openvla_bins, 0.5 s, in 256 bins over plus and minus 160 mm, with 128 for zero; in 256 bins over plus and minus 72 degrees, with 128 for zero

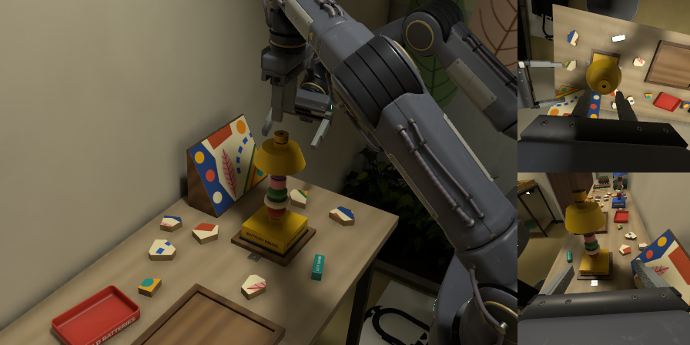R 70 -80 1228, -42 80 -42, -89 -28 37, 110. L 46 -119 1039, -4 85 53, -45 46 -76, 42. Base. Camera 1566, 4 -84 -54

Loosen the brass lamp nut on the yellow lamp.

128 128 128 128 128 128 255 128 138 134 128 128 129 89 128 128 128
